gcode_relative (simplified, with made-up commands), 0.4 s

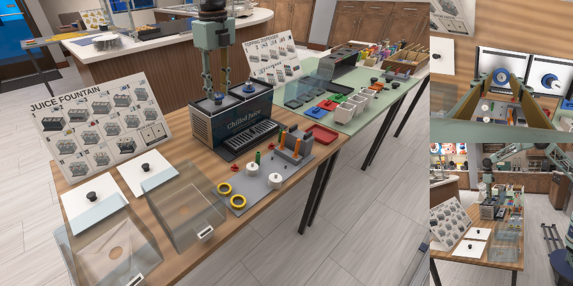R 877 -416 214, 0 0 -100, -42 -91 0, 52. Base. Camera 518 269 558, 39 -69 -61, -89 -45 -6

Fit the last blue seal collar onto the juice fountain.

G91 G1 X0.0 Y0.0 Z-9.7 A0.0 B0.0 C0.0 S44.0
